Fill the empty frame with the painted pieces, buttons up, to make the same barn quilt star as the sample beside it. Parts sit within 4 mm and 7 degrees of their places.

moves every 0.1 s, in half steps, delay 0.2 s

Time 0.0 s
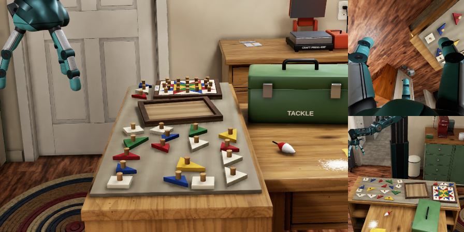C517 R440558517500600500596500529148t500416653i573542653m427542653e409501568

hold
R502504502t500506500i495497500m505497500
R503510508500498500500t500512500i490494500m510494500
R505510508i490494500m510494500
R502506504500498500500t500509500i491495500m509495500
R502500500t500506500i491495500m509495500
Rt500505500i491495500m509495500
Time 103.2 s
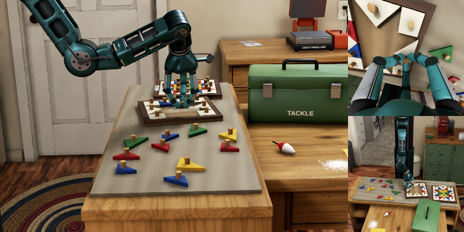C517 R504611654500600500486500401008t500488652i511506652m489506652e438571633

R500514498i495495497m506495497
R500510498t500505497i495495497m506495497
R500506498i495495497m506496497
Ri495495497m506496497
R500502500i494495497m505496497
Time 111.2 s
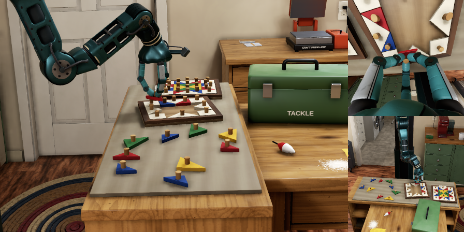C517 R484607678499600499443499418008t500488652i511506652m489506652e420578641

hold
hold
hold
hold
R500514500500496500500
R500526500500494500500
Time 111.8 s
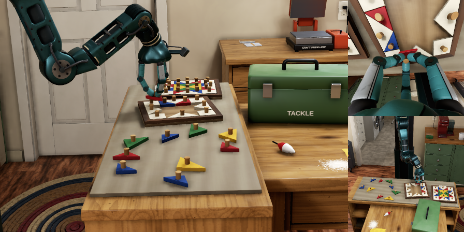C517 R484607679500600500443500418008t500488652i511506652m489506652e420578641

R500528498
R500524498500498500500
R498520500
R496516502
R496510502
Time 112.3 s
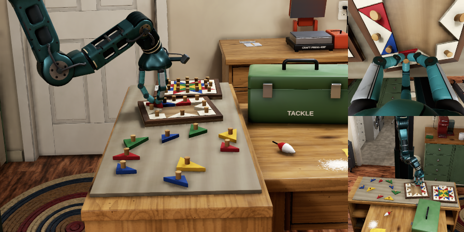C517 R484614679500600500445500416008t500488652i511506652m489506652e418578640

R496506502
R498504500
hold
hold
R500500500t500504498i496497497m504497497
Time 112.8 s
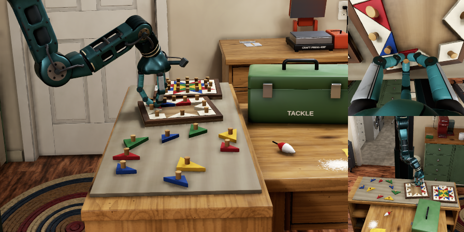C517 R484615679500600500445500416008t500488652i511506652m489506652e417579639

Rt500501499i499499499m501499499
Rt500499500i501500500m499500500
Rt500498500i501501500m499501500
Rt500498500i501501500m499501500
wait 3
R500496500t500497500i503502500m497502500
R500492500
R500480500t500497500i503502500m497502500
R500466496t500498500
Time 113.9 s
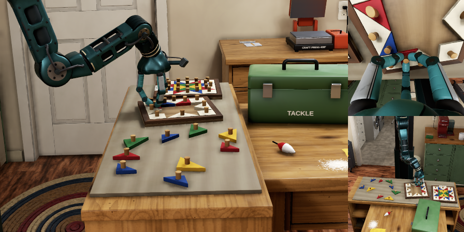C517 R484615679500600500445500416015t500484652i513508652m486508652e417579639

R504456480500506500500i502501500
R507458458500510500500t500499501
R511474435500514500500
R512490417500518500500
R514498401500520502500
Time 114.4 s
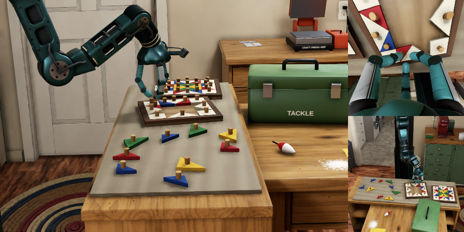C517 R485606673500600500441500419021t500481652i516509652m484509652e419578638

R514500389500520502500
R517500385500520500500
R517500385498520500500
R517500387498520500500
R516500389498520500500
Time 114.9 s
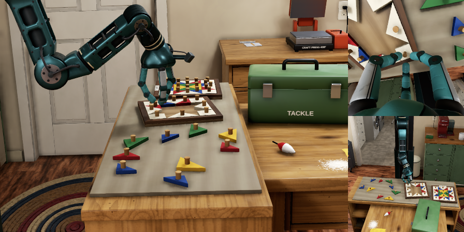C517 R488605645500600501428500431021t500481653i517510652m484509652e418579630

R516502401498518500500
R513504415498518500500
R511506435500514500500
R508508452500510500500
R504506470498506500500
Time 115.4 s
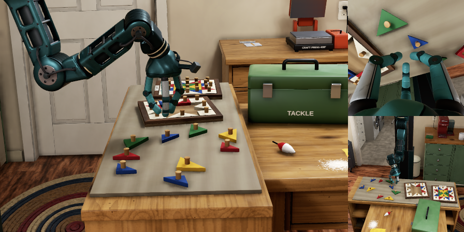C517 R492606619500600501417500445021t500481653i517510652m484509652e421578624

R501504484
R500502494
hold
hold
hold
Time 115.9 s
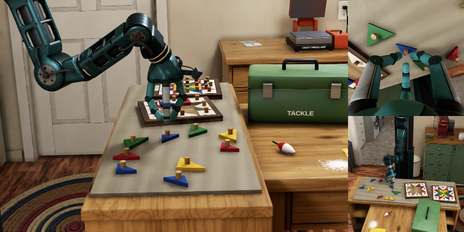C517 R493607613500600500415500448021t500481653i517510652m484509652e422577623

hold
R500516500
R500532500
R500536500
R500534500t500504500i499499501m501499501
R500528500t500506500i497498501m503498501
R500520500i496498500m504498500
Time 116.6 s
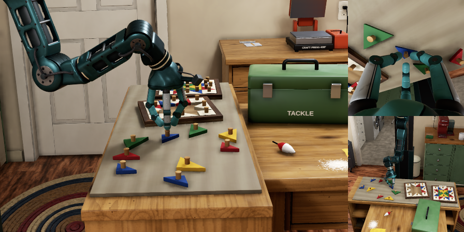C517 R493613613500600500415500448021t500481653i517510652m484509652e419578623

R500510500t500506500i495497500m505497500
R500506502t500506500i495497500m505497500
R500504500t500506500i495497500m505497500
R500502500t500502499i496498498m504498498
Rt500505496i492496495m507496495
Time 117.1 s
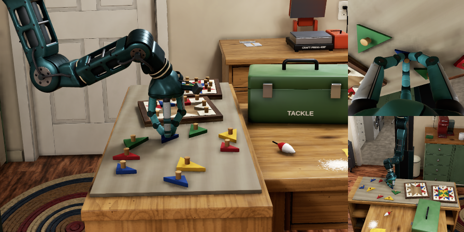C517 R493617613500600500415500448009t500489653i513507653m488507653e418578624

Ri492495494m508495494
hold
Ri493496496m507496496
hold
hold
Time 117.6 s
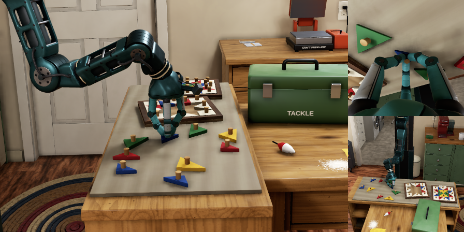C517 R493617613500600500415500448008t500490652i512507652m489506652e418578624

R500478500
R502456502
R507446519
R511450537500498500500
R518466560500496500500
R524484576500496500500
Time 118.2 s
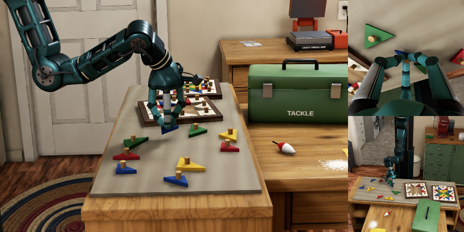C517 R494608615500600500415500448008t500490652i512507652m489506652e422577624

R527496590500496500500
R531500599500496500500
R530500601502496500500
R532498601502496500500
R532500603500496500500
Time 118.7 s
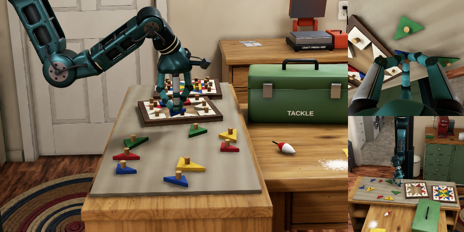C517 R501605638500600499417500444008t500490652i512507652m489506652e428576631

R530500603500496498500
R530500603502496498500
R530500601502494500500
R527500590
R524504576500496498500
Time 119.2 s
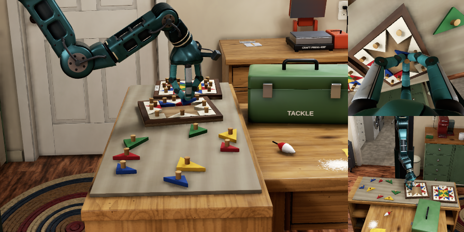C517 R509605665500600500419500441008t500490652i512507652m489506652e437571641

R520506558
R513508543
R508506527502498500500
R503504514
hold
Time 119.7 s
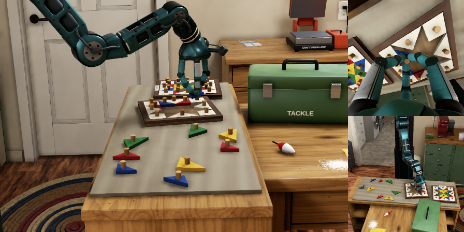C517 R515607682500600500421500439008t500490652i512507652m489506652e442567648

hold
hold
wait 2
R502512500
R504524502
R502530502
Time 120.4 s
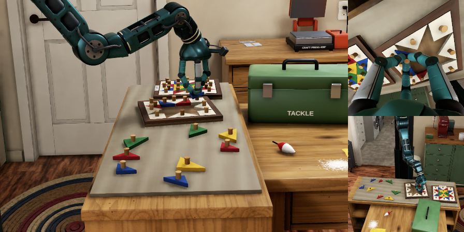C517 R515607683500600500421500439008t500490652i512507652m489506652e442567649

R502526502
R502520502t500504498i492497496m508497496
R504516502
R504510502
R504506502
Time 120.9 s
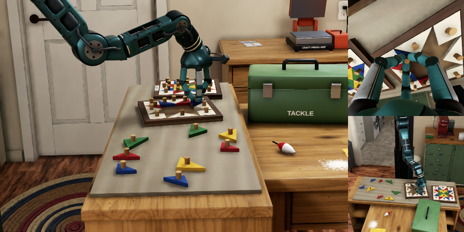C517 R516614684499600500421500438008t500490652i512507652m489506652e441567649

hold
Ri492497496m508497496
Ri492497496m508497496
Ri492497496m508497496
Rt500503499i494498497m506498497
Rt500501499i498499499m502499499
Rt500499500i501500500m499500500
Rt500499500i501501500m499501500
